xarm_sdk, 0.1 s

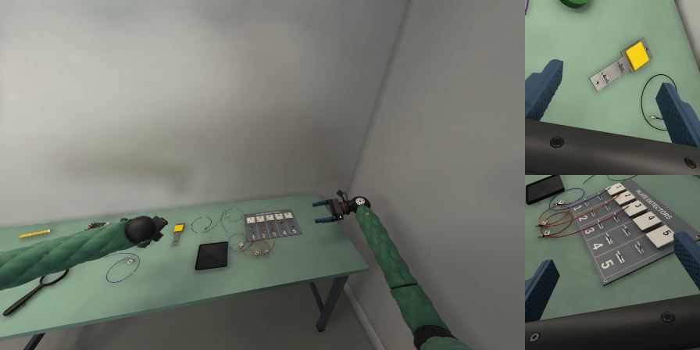R 772 -396 127, 28 90 -34, 95 -30 0, 110. L 736 354 156, 63 20 -75, 67 -64 39, 90. Base. Camera 151 -14 758, 85 -14 -52, -16 -99 0
right.set_servo_cartesian([772.3, -396.2, 127.4, -179.8, -70.1, 72.5])
right.set_gripper_position(850)
left.set_servo_cartesian([736.0, 353.8, 155.6, 152.7, -32.5, 61.9])
left.set_gripper_position(694)
base.move(0.0, 0.0, 0.0)

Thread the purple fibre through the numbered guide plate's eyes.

right.set_servo_cartesian([772.2, -396.4, 127.5, -179.8, -70.0, 72.5])
left.set_servo_cartesian([730.1, 416.4, 153.0, 156.0, -34.8, 69.6])
